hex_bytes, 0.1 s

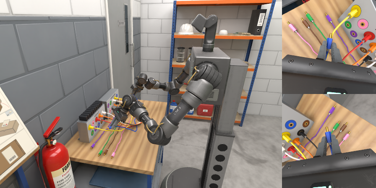R -72 647 1489, -41 84 36, 80 14 59, 15. L -188 649 970, -55 83 -14, -46 -16 87, 15. Base. Camera 771, 0 40 92, 100 0 0

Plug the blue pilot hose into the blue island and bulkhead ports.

82379380E83F7D4735FFF8178997F77BB7CA8E6FFF800800800
